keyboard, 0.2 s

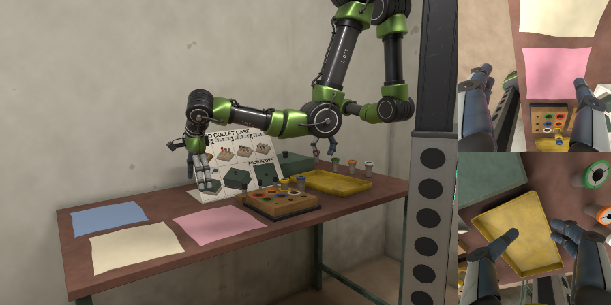R 444 346 1596, 0 100 -1, 96 0 27, 51, tips 0 -35 145, 12 34 146, -12 34 147. L -110 281 980, 0 100 0, -40 0 92, 126, tips 0 75 145, 12 -74 147, -12 -74 147. Base. Camera 474, -1 20 98, 100 4 0

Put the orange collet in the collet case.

R> d36 w19 e7 L> d1
